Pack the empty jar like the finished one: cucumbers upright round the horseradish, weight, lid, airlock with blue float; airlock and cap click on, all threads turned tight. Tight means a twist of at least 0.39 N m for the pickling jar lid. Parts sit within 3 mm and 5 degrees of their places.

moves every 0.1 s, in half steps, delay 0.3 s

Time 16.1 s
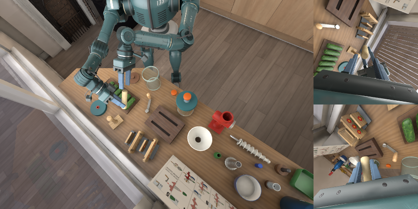C568 R439661312555577469465556575024e397654395 L442647326477573436476432431046e514646386

L495520483
L497512491500500500496
L500504497
hold
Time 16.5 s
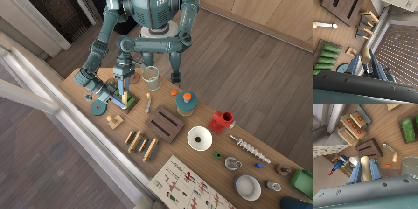C568 R439661312555577469465556575024e397654395 L440653321478573436476432431038e512647386

L500498500500500500496
hold
L500500500500500500496
hold
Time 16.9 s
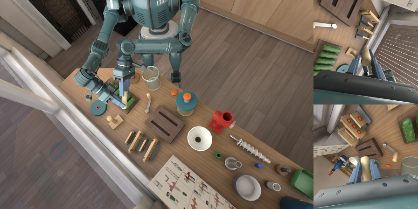C568 R439661312555577469465556575024e397654395 L440653321478573436476432431030e512647386

L500500500500500500496
hold
hold
hold
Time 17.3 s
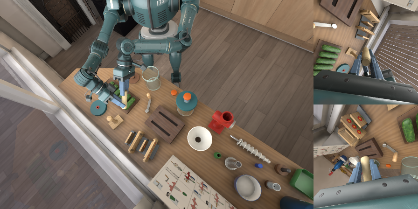C568 R438661312555577469465556575024e397654395 L440653321478573436476432431025e512647386

L500500500500500500496
hold
hold
R500500500499500499515
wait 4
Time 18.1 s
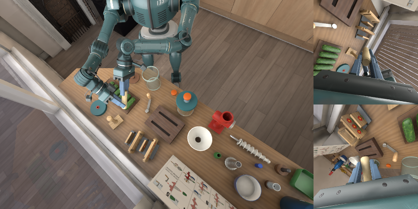C568 R439661312556577468465556575034e397655395 L440653321478573436476432431024e512647386

hold
R489496500
R469486499
R453490509498500507500 L503492509
R444510528498500518500 L507482521501500499500
R442532547497498528500 L518482539507502496500
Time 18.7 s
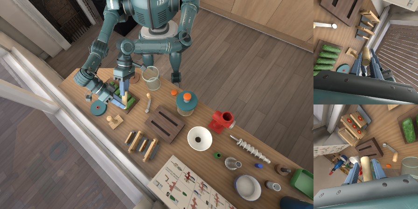C568 R437661312556577468465556575039e395654395 L440653321478573436476432431024e512647386

R445544558495496535500e446552530 L527492554517504492500
R450552564495496538500e447556537 L534506567526506489500
R453554564495496538500 L537516573531508487500e527490496
R452552565495496535500 L538522574534510484500e531478495
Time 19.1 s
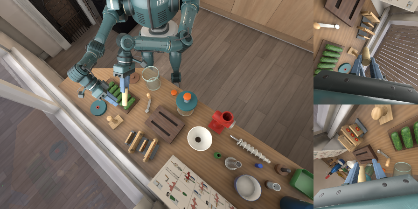C568 R425664319543584466456552573039e385661400 L443651327479576439474435428024e515647386

R452552565495498535500 L539522576534508484500e531472495
R452552565495498538500 L541522577534508484500e533474497
R453552564495496538500 L542522579534508484500e534476498
R452550563495496538500e445510552 L541522577537508484500e533478499
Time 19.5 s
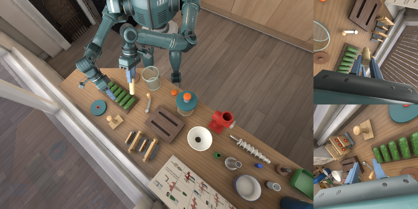C568 R414675332520590462442542570039e373670410 L450654342484590459464456418024e521643385

R449546562495496538500e441494557 L541520577537508484500e531478501
R449548565496496537500e448496558 L537518570533508485500e528480501
R452548565496498537500e456502558 L531514559526506489500e524482502
R453548564494498537497 L522508537517504492500e518486502
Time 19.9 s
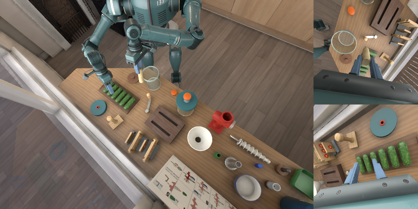C568 R404686346495590457431527567039e361673421 L459658359493598483456482412024e528639384

R452546563494496537500 L510504516
R456540556495496532497
R468530542497498525500
R481520526498500516500
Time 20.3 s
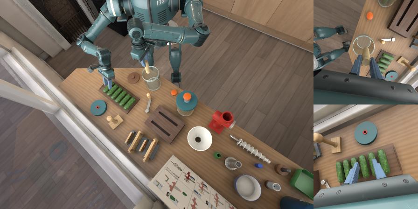C568 R393697359472583453425511565036e353673434 L465661369500600499451499413024e532636385

R491508511501500507500
hold
R500500500500500500500
hold
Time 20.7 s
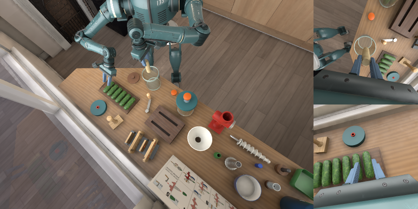C568 R387703367459577450423501564036e350673440 L465661369500600499451500413024e532636385

hold
hold
R495514491500506500500 L501518504503500500500e508498500
R486528483500514500500 L503536506e517500500
R483532480500514500500 L503548503e520502500
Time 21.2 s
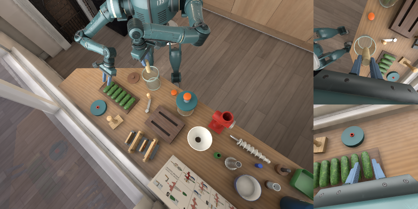C568 R387703367459577450423500564036e350673440 L465661369500600499451500413024e532636385

R485528481500510500500 L501554501e521498502
R486524486500506500500 L500556500e518498502
R488520490 L500554500e511502500
R489516491 L500554500e507512499
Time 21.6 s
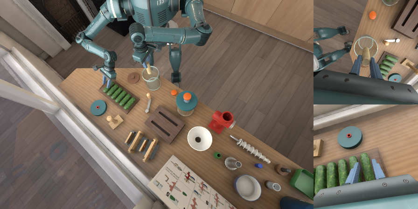C568 R385708364455577454428500570036e352676438 L465669370500600501451501413024e536636385

R490516493 L500554500e510522499
R490514493 L500554500
R492512494500500500496 L500554500
R494508497 L501554499
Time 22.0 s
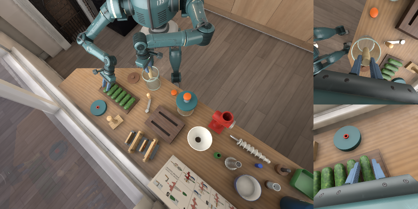C568 R382712361455577455430500571036e352676438 L465681370500600501451501413024e538638385

L500554500
R500500500500500500496 L500548500
L500538500
R500500500500500500496 L500522500
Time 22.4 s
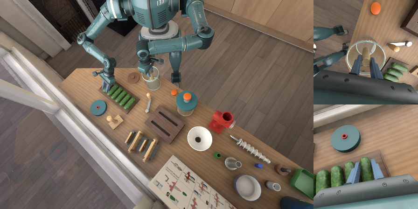C568 R381714360455577455430500571032e352677439 L465693370500600501451501413024e539644384

hold
R500500500500500500496
hold
hold
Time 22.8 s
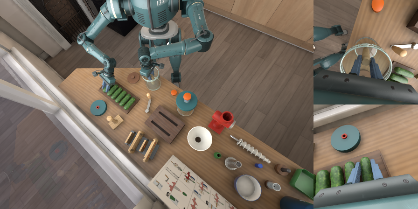C568 R381714360455577455430500571029e352677439 L465700370500600501451501413024e539647384

R500480500 L501500499
R503458497
R509444492500500494500 L501504499
R520442483499502487500 L500506500501500499510
R533448471501504477500 L500504500501500499509
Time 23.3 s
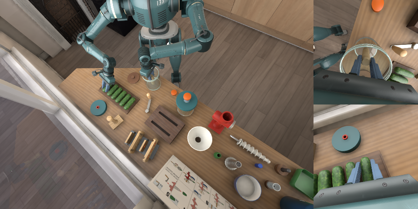C568 R381710360455577455430500571029e352675438 L465700370500600501451501413024e539647384

R546454459501504469500
R553460455499502465500
R555462453497504465500
R555464453498504463500
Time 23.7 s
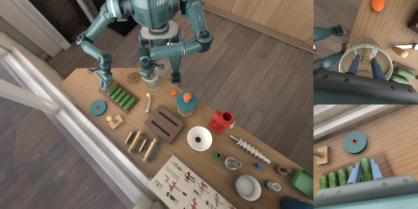C568 R387699355466583456432510572029e355674431 L465701370501600501451501413033e538648384

R556464452498504463500 L500496500
R555462453498504463500 L500484500
R556462455498504463500 L500468500
R555462453498504463500 L500452500
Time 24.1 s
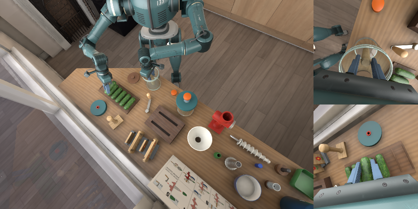C568 R399691345489589456439528574029e362674422 L465700370501600501451501413033e538647384

R555462453499502465500 L500442500
R555460453498502466500 L496426496497500503500
R555460453497504465500 L490412487493498504504
R555460453498504463500 L481416468483496505500
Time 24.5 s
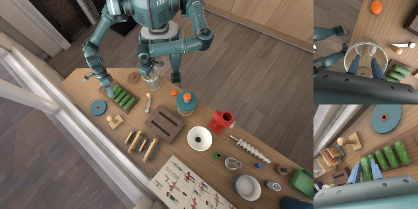C568 R411683335512589456450544575029e369673414 L465691370501600501451501413033e538643384

R553460455499504465500 L470430451473492506504
R553460455499504465500 L463438441469490511500
R553458455498504463500 L463440438466490511503
R553458452498504463500 L463438438466492511500
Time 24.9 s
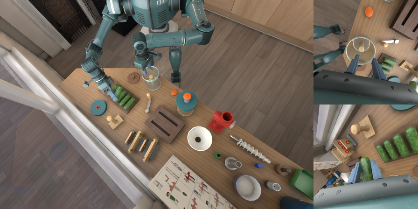C568 R423674325534583455465555576029e378671407 L461674364497599489454489412041e535633385

R551460454498504466500 L463438441466492511504
R542466463498504472500 L463438441467492512500
R532474472499504479500 L463438441466490511503
R516484485499502487500 L465438440466490511500
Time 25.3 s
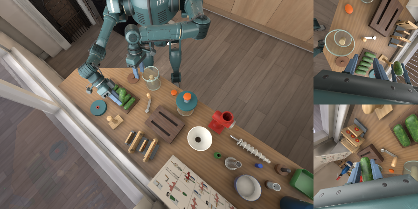C568 R434665315554571454482562576029e387668401 L453661350491593465462464415048e530626387

L463440441466492511503
R500500500 L466454441470492509500
L470474443477494508500
L480498453486496505500
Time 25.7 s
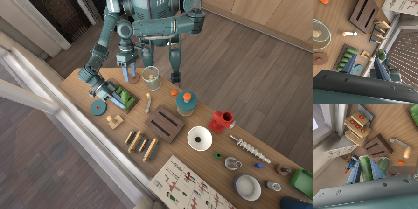C568 R439661312560565453490564576029e390667400 L446647337487581442471441424054e523620389

L487516469
L493514484
hold
L500500500499500501500
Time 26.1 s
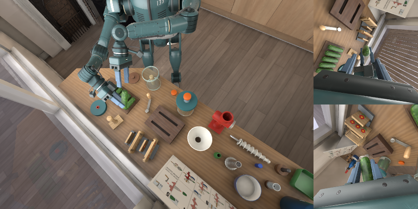C568 R439661312560565453490564576029e390667400 L441646328486573433476432430054e517621389

hold
hold
hold
L500512492500502500496
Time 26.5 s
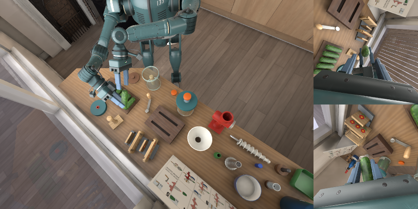C568 R439661312560565453490564576029e390667400 L441646327486573433476432431054e517622389

L500524483
L499530476
L495526477499500501496
L493522481
L495518486499500501496
